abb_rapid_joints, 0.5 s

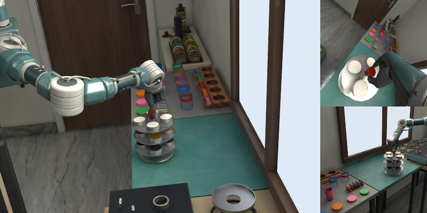R joints 69 67 -77 93 111 -59 -56, 521 -256 999, 1 -1 -100, 32 95 0, 16, tips 15 24 124, 16 65 125, 7 45 63, -10 43 56, -22 42 51. Torso joints 784. Base. Camera 125 -1631 1745, 26 85 -46, 94 -34 -9
MoveAbsJ [69.1,67.3,-77.4,92.9,110.9,-59.3,-56.1], vmax, fine, tool0;
g_MoveTo 15.7;
Set_thumb [14.5,24.4,123.9];
Set_index [16.0,65.5,124.9];
Set_middle [6.6,44.8,62.8];
Set_ring [-10.2,42.9,56.2];
Set_little [-21.9,41.8,50.6];
Set_torso [784.2];
Set_base [0.0,0.0,0.0];

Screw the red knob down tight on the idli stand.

MoveAbsJ [69.0,67.2,-77.2,92.8,111.1,-59.7,-56.4], vmax, fine, tool0;
g_MoveTo 0.4;
Set_thumb [26.2,55.6,112.9];
Set_index [19.6,38.8,114.1];
Set_middle [6.7,44.9,62.7];
Set_ring [-10.7,42.5,55.8];
Set_little [-21.6,41.8,50.5];
Set_base [-0.1,0.2,0.0];
